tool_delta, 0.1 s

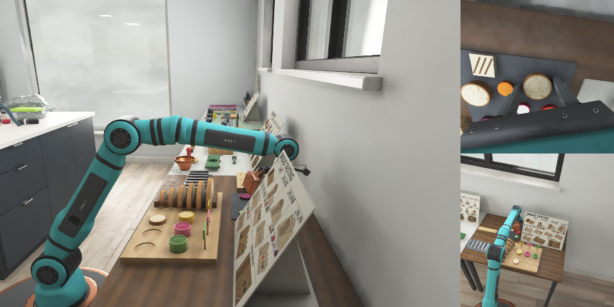R 192 497 1040, -1 100 0, 33 0 -94, 64. Base. Camera 520, 0 27 96, 100 -1 0

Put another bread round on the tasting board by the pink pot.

R500500500500501500486 B500500500
